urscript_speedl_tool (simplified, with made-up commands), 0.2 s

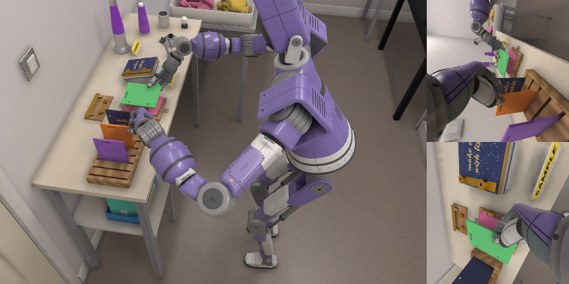R -251 1076 1205, -62 21 -76, -10 93 34, 0, tips 16 39 124, 21 54 126, 5 51 124, -12 47 121. L -275 998 902, -70 67 25, -25 9 -96, 13, tips 15 -33 125, 24 -61 125, 7 -61 125, -10 -40 66. Base. Camera 2012, 1 77 64, 100 -2 0

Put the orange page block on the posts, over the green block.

right: speedl(in_tool([-0.004, 0.007, 0.002, 0.00, 0.00, 0.00]), a=5)
right: rq_move(255)
right: set_thumb([0.000, 0.000, 0.000])
right: set_index([0.000, 0.000, 0.000])
right: set_middle([0.000, 0.000, 0.000])
right: set_ring([0.000, 0.000, 0.000])
left: speedl(in_tool([0.000, 0.000, 0.000, 0.00, 0.00, 0.00]), a=5)
left: rq_move(221)
left: set_thumb([0.000, 0.000, 0.000])
left: set_index([0.000, 0.000, 0.000])
left: set_middle([0.000, 0.000, 0.000])
left: set_ring([0.000, 0.000, 0.000])
set_base([0.000, 0.000, 0.00])
